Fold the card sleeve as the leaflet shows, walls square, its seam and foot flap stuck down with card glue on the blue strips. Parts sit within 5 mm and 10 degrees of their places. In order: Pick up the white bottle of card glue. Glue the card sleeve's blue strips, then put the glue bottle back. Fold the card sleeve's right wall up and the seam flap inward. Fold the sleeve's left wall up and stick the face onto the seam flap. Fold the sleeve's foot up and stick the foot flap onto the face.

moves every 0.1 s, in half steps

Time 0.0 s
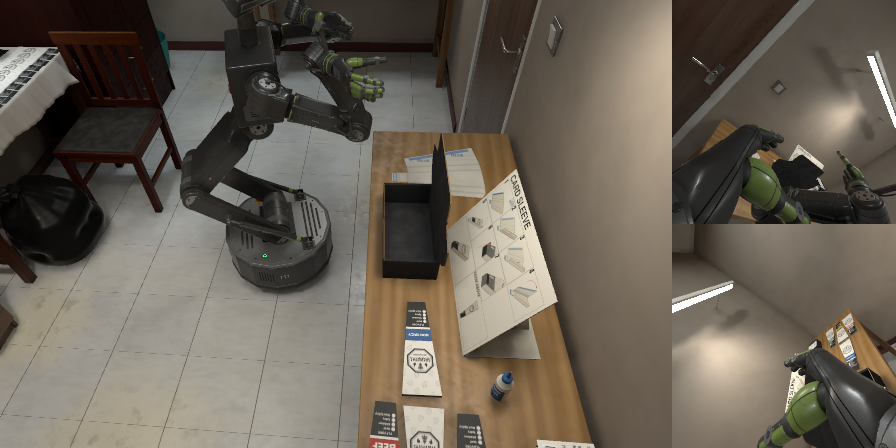C547 R522651525598493484485507401096t515488623i521606624m504606625r487607622l472604602e508723568 L490665618515505401401503485096t515512623i521394624m504394625r487393622l472396602e486709716

R497498503 L497498503
R497494503 L497494503
R497482503e500486500 L499484501e500486500
R497468500e500472500 L497470500e500474500
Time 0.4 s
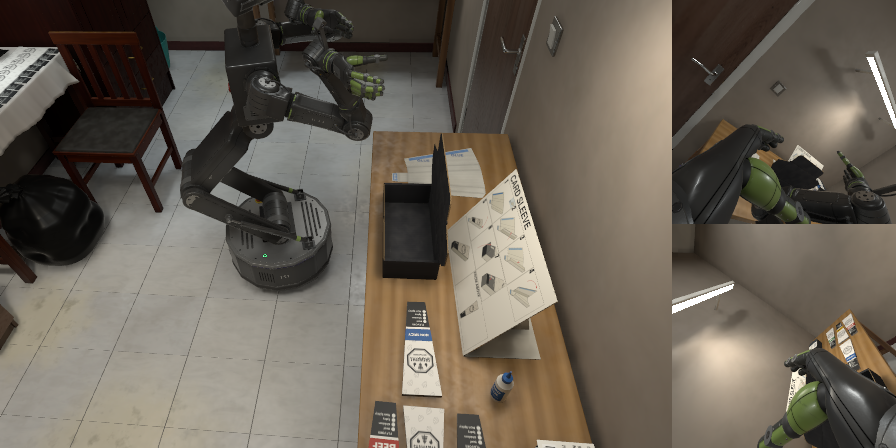C547 R522648525599493484485507401096t515488623i521606624m504606625r487607622l472604602e509721568 L490663618515505401401502485096t515512623i521394624m504394625r487393622l472396602e486708716

R497456500e500460500 L496458501e500460500
R497448503e501452499 L497450503e500452500
R497444503e503448500 L497444503e500448500
R496448501e501452501 L497448503e500452500
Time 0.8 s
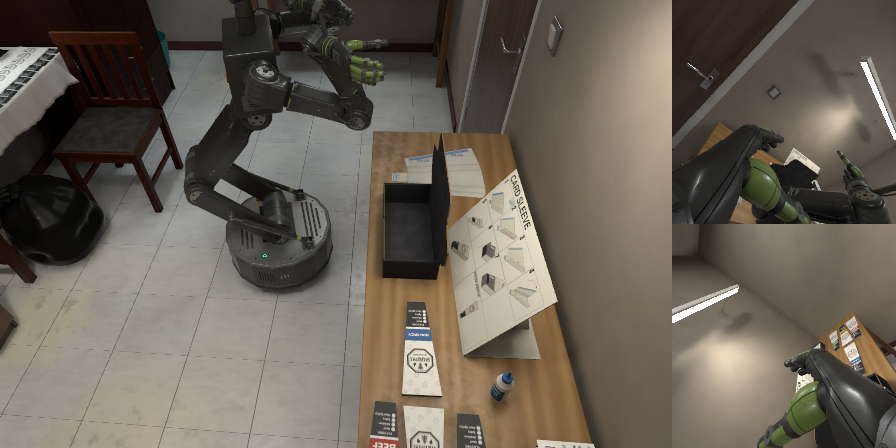C547 R522638524598493484485507401096t515488623i521606624m504606625r487607622l472604602e509711568 L490652618515505401401502485096t515512623i521394624m504394625r487393622l472396602e486698715

R497452503e500456500 L496452501e500454500
R497452503e500456500 L496452501e500454500
R497454503e500458500 L497454503e500458500
R496458501e499462501 L497458503e499462501
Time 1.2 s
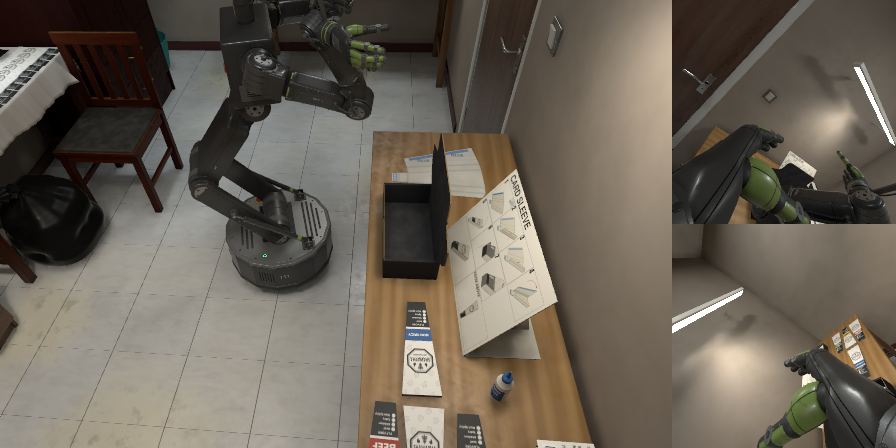C547 R522628525599493484485507401096t515488623i521606624m504606625r487607622l472604602e509701568 L490642618515505401401502485096t515512623i521394624m504394625r487393622l472396602e486688715

R496456501e499460501 L497458503e499460501
R497452503e499458501 L496454501e499458501
R497454503e499460501 L499456501e499460501
R497464503e496470501 L499464501e497466503
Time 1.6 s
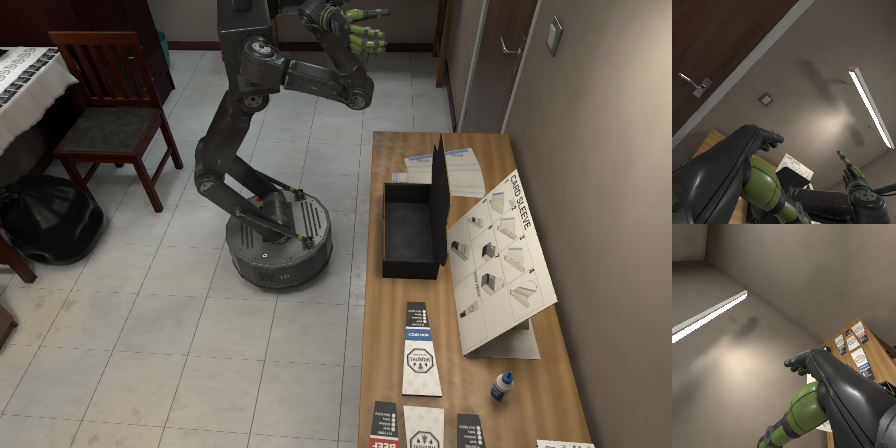C547 R522619525598493484485507401096t515488623i521606624m504606625r487607622l472604602e509691568 L490633618515505401401502485096t515512623i521394624m504394625r487393622l472396602e486678715

R496476501e497482503 L497476503e497478503
hold
hold
hold
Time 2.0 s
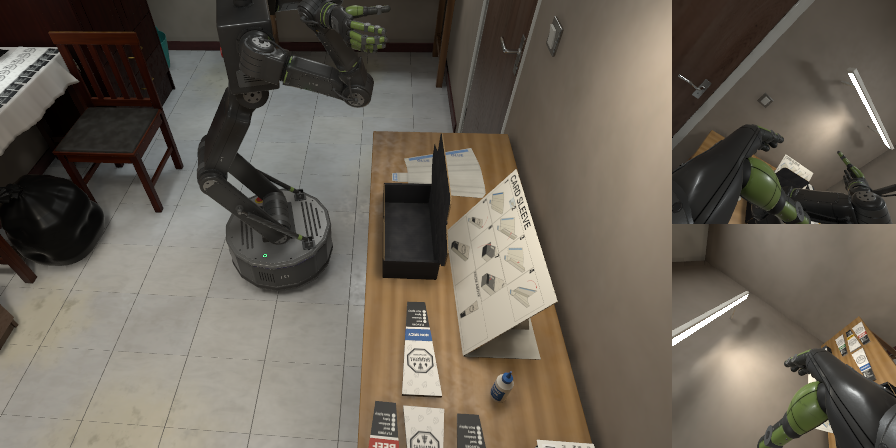C547 R522617524599493484485507401096t515488623i521606624m504606625r487607622l472604602e508689568 L490632618515505401401502485096t515512623i521394624m504394625r487393622l472396602e486676716

R497494503
hold
hold
B501496499
